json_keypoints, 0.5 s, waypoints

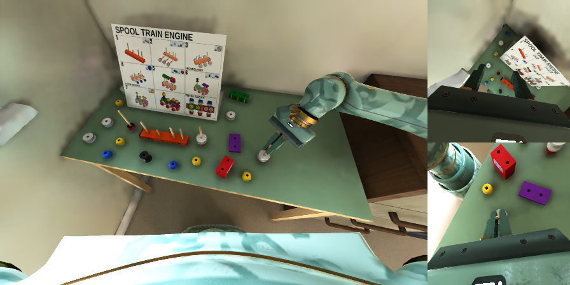R 405 -180 82, -25 43 -87, 87 50 0, 6. L 634 431 493, 30 5 -95, 27 -96 3, 58. Base. Camera 191 -1 489, 51 -1 -86, -1 -100 0
{"right": {"points": [435.2, -231.5, 186.0, 394.1, -186.4, 81.8, 416.5, -173.6, 81.8]}, "left": {"points": [597.6, 424.9, 607.3, 644.2, 393.7, 494.3, 623.5, 468.8, 491.9]}, "base": [0.0, 0.0, 0.000]}

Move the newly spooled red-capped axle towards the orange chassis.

{"right": {"points": [452.9, -211.9, 203.7, 413.7, -165.4, 99.8, 431.5, -155.2, 99.7]}, "left": {"points": [598.4, 424.3, 606.9, 644.1, 393.1, 493.5, 623.7, 468.3, 491.4]}, "base": [0.1, 0.1, 0.000]}
